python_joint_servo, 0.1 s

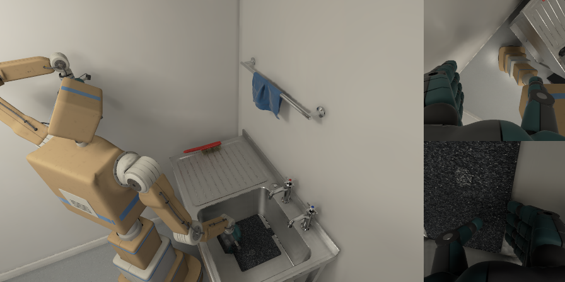R joints -3 20 51 21 -42 -153, 282 -474 650, 12 -10 -99, -75 64 -16, 55, tips 0 -42 180, 43 39 184, 14 39 184, -14 39 184, -43 39 184. L joints 25 133 128 -41 86 -56, 280 339 1447, 0 0 -100, 0 -100 0, 156, tips 0 97 180, 43 -93 183, 14 -93 183, -14 -93 183, -43 -93 183. Torso joints 732. Camera -364 -722 2098, 67 35 -66, 41 -91 -7
right.servo_j([-0.059, 0.351, 0.885, 0.370, -0.732, -2.674])
right.gripper.move(0.055)
right.move_thumb(0.000, -0.042, 0.180)
right.move_index(0.043, 0.039, 0.184)
right.move_middle(0.014, 0.039, 0.184)
right.move_ring(-0.014, 0.039, 0.184)
right.move_little(-0.043, 0.039, 0.184)
left.servo_j([0.428, 2.313, 2.227, -0.723, 1.496, -0.983])
left.gripper.move(0.156)
left.move_thumb(0.000, 0.097, 0.180)
left.move_index(0.043, -0.093, 0.183)
left.move_middle(0.014, -0.093, 0.183)
left.move_ring(-0.014, -0.093, 0.183)
left.move_little(-0.043, -0.093, 0.183)
torso.move(0.732)

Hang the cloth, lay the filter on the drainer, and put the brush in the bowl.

right.servo_j([-0.033, 0.358, 0.836, 0.380, -0.705, -2.688])
right.move_index(0.043, 0.038, 0.183)
right.move_little(-0.043, 0.038, 0.183)
left.servo_j([0.425, 2.320, 2.226, -0.719, 1.492, -0.988])
